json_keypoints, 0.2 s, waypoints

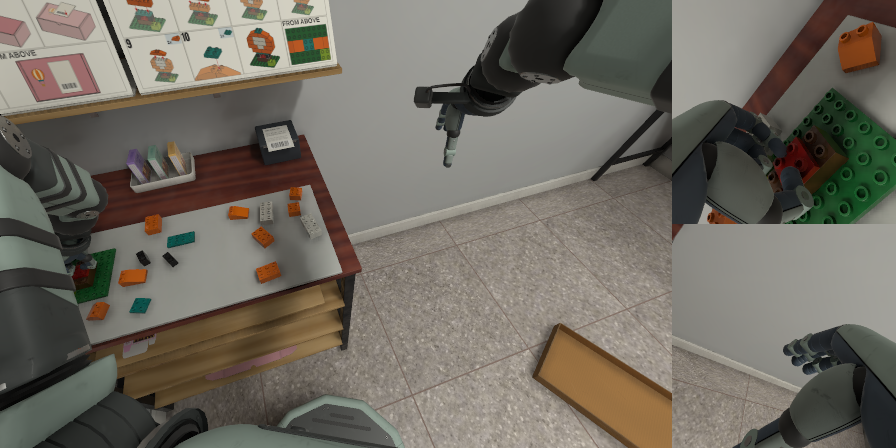R 549 -119 1103, 0 0 -100, 100 0 0, 81, tips 13 -10 103, 18 89 104, 3 90 105, -11 90 102. L 346 608 838, 0 1 -100, 43 -90 -1, 6, tips 15 -27 87, 15 -54 91, 5 -37 59, -8 -34 53. Base. Camera 126 8 1399, 60 9 -79, 14 -99 0
{"right": {"points": [549.4, -118.9, 1223.4, 499.0, -118.7, 1103.4, 599.6, -118.7, 1103.3], "thumb": [12.5, -10.3, 103.3], "index": [17.8, 89.0, 104.3], "middle": [3.3, 89.6, 105.3], "ring": [-10.6, 89.9, 102.2]}, "left": {"points": [346.1, 606.2, 957.9, 351.4, 596.3, 837.8, 340.3, 619.3, 838.1], "thumb": [14.7, -27.2, 87.0], "index": [14.7, -53.8, 91.0], "middle": [5.4, -36.8, 59.4], "ring": [-8.2, -34.1, 52.8]}, "base": [0.0, 0.0, 0.000]}

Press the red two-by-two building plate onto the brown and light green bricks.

{"right": {"points": [550.7, -114.6, 1223.8, 500.1, -114.8, 1103.9, 600.7, -114.8, 1103.6]}, "left": {"points": [347.5, 608.6, 965.2, 352.0, 597.0, 845.1, 340.5, 620.8, 845.3], "thumb": [14.7, -26.9, 88.9], "index": [14.7, -53.8, 92.0], "middle": [5.4, -36.8, 62.4], "ring": [-8.2, -34.1, 55.8]}}
